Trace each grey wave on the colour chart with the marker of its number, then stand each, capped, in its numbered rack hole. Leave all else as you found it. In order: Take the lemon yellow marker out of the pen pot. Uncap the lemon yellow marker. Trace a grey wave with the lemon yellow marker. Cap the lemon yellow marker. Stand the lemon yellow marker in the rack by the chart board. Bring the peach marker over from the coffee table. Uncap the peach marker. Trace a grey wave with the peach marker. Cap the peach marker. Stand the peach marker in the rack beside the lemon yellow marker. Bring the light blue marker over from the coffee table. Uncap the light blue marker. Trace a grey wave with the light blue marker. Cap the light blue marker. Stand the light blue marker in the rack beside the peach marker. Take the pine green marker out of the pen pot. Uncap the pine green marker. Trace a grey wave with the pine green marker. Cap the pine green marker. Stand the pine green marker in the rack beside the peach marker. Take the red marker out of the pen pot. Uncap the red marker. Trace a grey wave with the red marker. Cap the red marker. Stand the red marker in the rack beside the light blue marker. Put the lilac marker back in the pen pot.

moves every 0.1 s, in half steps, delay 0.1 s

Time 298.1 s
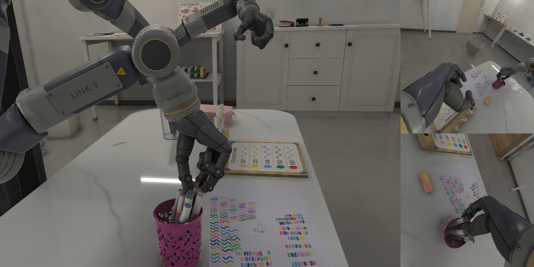C519 R490567384478596482585528544005t515537624i524556625m507557625r490541558l479541553e411544370 L527517490449556435417490555014t517473606i517433607m506457574r490460566l478462559e464521554

R509438510501500498500t500507498i499497499m499496498r500501498l500501498 L483538434509498496500e495522483
R507420511504500493500l500501499 L482540432509498496500e497522480
R497410505510498483500r499501499 L482534440507500496500e499516482
R483410498517498471500r499502500 L487526456505500497500
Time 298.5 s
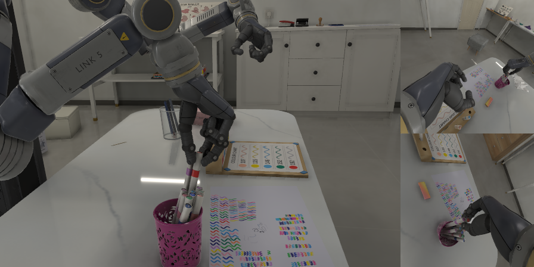C519 R492552386483597484586523545005t515537624i523556625m506557625r490541556l478542551e417539365 L523526476451562438417488554014t517473606i517433607m506457574r490460566l478462559e463525552

R475414498520500464500 L491514473
R477420508522502463500t500509497i499496499m500495498 L495506489
R492430527522506472500t500510497
R509442551519510485500i499495498m500494498r500500499e518494499
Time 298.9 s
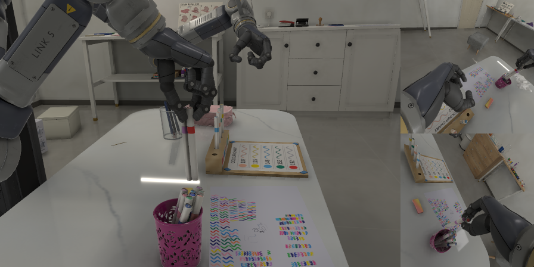C519 R489536387506600497588496547005t515537624i523556625m506557625r490543556l478542551e412541366 L522529471452563439417488554014t517473606i517433607m506457574r490460566l478462559e463527549

R522450571518514491500t500510497e538486494 L501498502
R527454580517516494500
R530458583517516495500t500507497i500498499m500496498
R530464583519514495500
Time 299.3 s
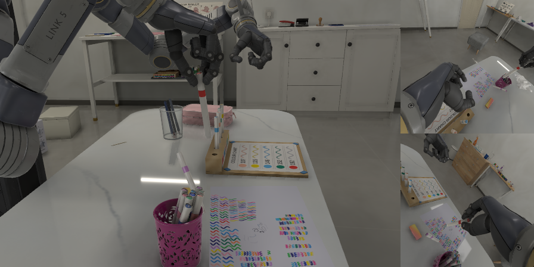C519 R494523404516598511592482535004t515537624i523555625m506557625r490543556l478542551e420539366 L522529471452563439417488554014t517473606i517433607m506457574r490460566l478462559e463527549

R530472585523514494500t500507498
R531480589525512493500
R532488591525508493500
R531494589527506493500e520510536
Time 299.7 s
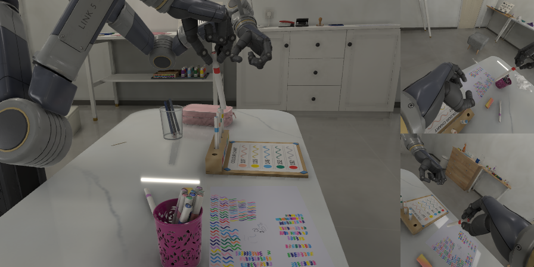C519 R502517424521594526594473522005t515537624i524556625m507557625r490543556l478542551e431538371 L522529471452563439417488554014t517473606i517433607m506457574r490460566l478462559e463527549

R531502587527504493500t500509497i499497499m499495498e510516537
R533512587527502493500t500510497i499496499m499494498e500522541
R533520587530498494500
R530522583530496494500
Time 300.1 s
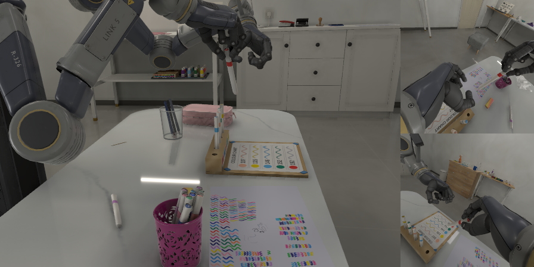C519 R509519444525586544593466513004t515537624i523556625m506557625r490543556l478542551e434541379 L522529471452563439417488554014t517473606i517433607m506457574r490460566l478462559e463527549

R524520568524498496500m500494497
R516514547517498495500
R511508526510498497500
R503504510504500499500t499508497i499497499
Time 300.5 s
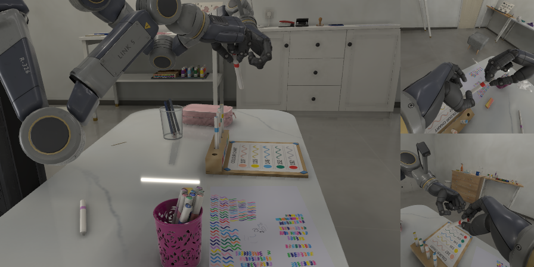C519 R514522458526577558592462510004t515537624i523556625m506557625r490543556l478542551e432545387 L522529471452563439417488554014t517473606i517433607m506457574r490460566l478462559e463527549

Rt499507498i500498499m500496498
R498498499
hold
hold
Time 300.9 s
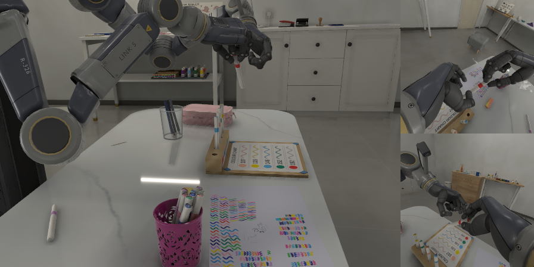C519 R515522459527577558592461509005t515537624i524556625m506557625r490543556l478542551e432545388 L522529471452563439417488554014t517473606i517433607m506457574r490460566l478462559e463527549

hold
hold
hold
hold
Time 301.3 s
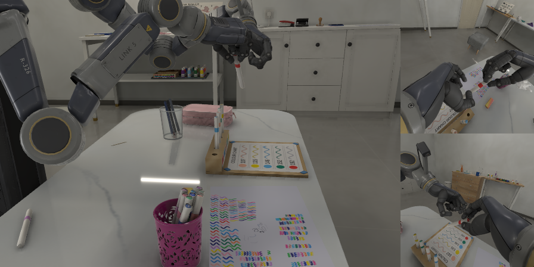C519 R515522459527577558592461509005t515537624i524556625m506557625r490543556l478542551e432545388 L522529471452563439417488554014t517473606i517433607m506457574r490460566l478462559e463527549

hold
hold
hold
hold
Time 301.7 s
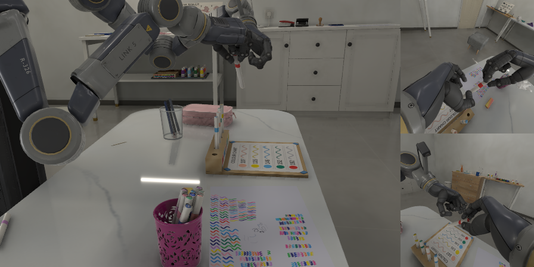C519 R515522459527577558592461509005t515537624i524556625m506557625r490543556l478542551e432545388 L522529471452563439417488554014t517473606i517433607m506457574r490460566l478462559e463527549

hold
L493502496504498501500
L490506492507496502500
L485510489507494504500
